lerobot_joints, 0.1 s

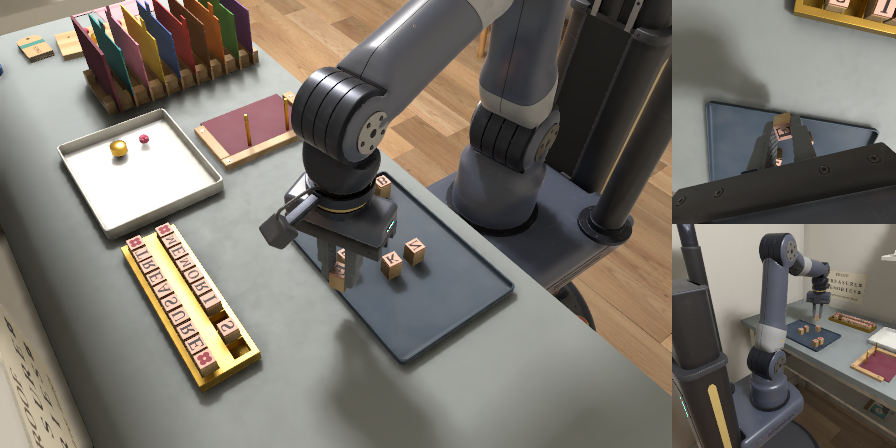R joints -13 20 83 1 77 -14, 465 95 865, 0 1 -100, 46 -89 -1, 19. Torso joints 284. Base. Camera 706 423 1390, -39 -55 -74, -82 58 0
{"j1.pos": -12.8, "j2.pos": 19.8, "j3.pos": 82.9, "j4.pos": 0.6, "j5.pos": 77.4, "j6.pos": -14.5, "grip.pos": 17, "t1.pos": 283.7, "forward.pos": 0.0, "left.pos": 0.0, "turn_left.pos": 0.0}

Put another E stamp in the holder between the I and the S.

{"j1.pos": -9.0, "j2.pos": 27.1, "j3.pos": 73.2, "j4.pos": 0.4, "j5.pos": 79.6, "j6.pos": -42.7, "grip.pos": 14, "t1.pos": 283.7, "forward.pos": 0.0, "left.pos": 0.0, "turn_left.pos": 0.0}
